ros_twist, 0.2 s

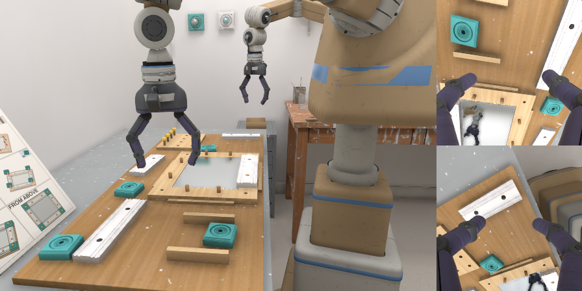R 356 -349 171, 0 0 -100, -95 30 0, 57, tips 0 -37 146, 0 36 147. L 357 348 170, 0 0 -100, 91 41 0, 80, tips 0 48 146, 0 -48 146. Base. Camera 65 832 374, 34 -89 -30, -94 -35 -3

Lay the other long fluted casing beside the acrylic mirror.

right_twist: {linear: {x: -0.002, y: -0.001, z: 0.000}, angular: {x: 0.00, y: 0.00, z: 0.00}}
right_gripper: {position: 0.057}
right_thumb: {thumb_x: 0.000, thumb_y: 0.000, thumb_z: 0.000}
right_index: {index_x: 0.000, index_y: 0.000, index_z: 0.000}
left_twist: {linear: {x: -0.002, y: -0.001, z: 0.001}, angular: {x: 0.00, y: 0.00, z: 0.00}}
left_gripper: {position: 0.080}
left_thumb: {thumb_x: 0.000, thumb_y: 0.000, thumb_z: 0.000}
left_index: {index_x: 0.000, index_y: 0.000, index_z: 0.000}
cmd_vel: {linear: {x: 0.000, y: 0.001}, angular: {z: -0.47}}
